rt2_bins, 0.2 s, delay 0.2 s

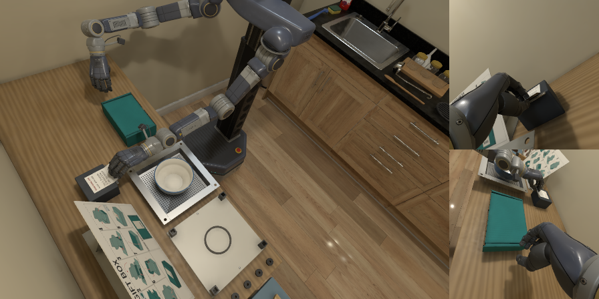R 629 -189 912, -11 1 -99, 50 86 -4, 20, tips 15 29 124, 21 64 125, 4 65 125, -12 65 122, -27 67 109. L 811 180 866, 71 1 -71, -71 0 -71, 0, tips 15 -42 123, 20 -55 125, 4 -55 125, -12 -53 122, -27 -53 109. Base. Camera 942 696 1814, -49 -30 -82, -74 64 21

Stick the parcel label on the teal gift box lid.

0 128 128 128 128 128 128 202 128 128 128 128 128 128 128 128 128 128 128 128 128 128 128 133 129 147 128 128 128 255 128 128 128 128 128 128 128 128 128 128 128 128 128 128 128 128 128 128
